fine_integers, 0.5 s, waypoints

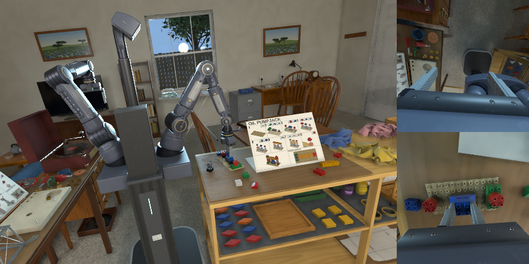R 57 -501 74, 0 -1 -100, -99 -14 0, 30. L 352 271 463, 0 0 -100, 0 -100 0, 110. Base. Camera -1106 -119 661, 93 -16 -33, -21 -97 -11
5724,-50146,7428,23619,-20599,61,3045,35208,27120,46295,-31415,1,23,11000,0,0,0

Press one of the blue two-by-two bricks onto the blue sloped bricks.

5552,-50212,6547,23633,-20624,38,40,35224,27217,46261,-31429,1,20,11000,23,-1,2
